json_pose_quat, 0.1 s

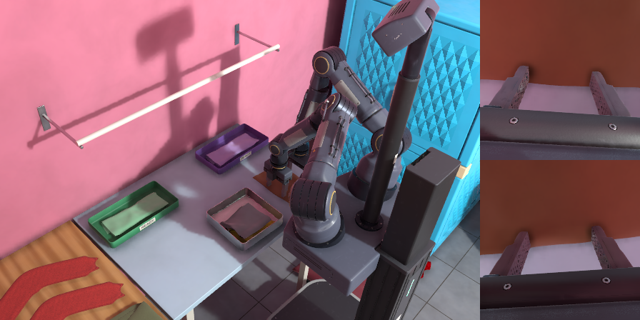R 405 -171 19, 1 0 -100, 100 -2 1, 72. L 408 -52 19, 0 0 -100, -100 2 0, 72. Base. Camera -489 1031 1351, 55 -53 -65, -69 -73 2
{"right": {"position": [0.405, -0.171, 0.019], "rotation": [0.002, 0.714, 0.700, 0.002], "gripper": 0.072}, "left": {"position": [0.408, -0.052, 0.019], "rotation": [0.001, 0.700, -0.715, 0.001], "gripper": 0.072}, "base": [0.000, 0.000, 0.000]}

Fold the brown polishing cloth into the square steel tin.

{"right": {"position": [0.406, -0.171, 0.016], "rotation": [0.004, 0.715, 0.699, 0.001]}, "left": {"position": [0.408, -0.052, 0.016], "rotation": [0.001, 0.699, -0.715, 0.002]}}
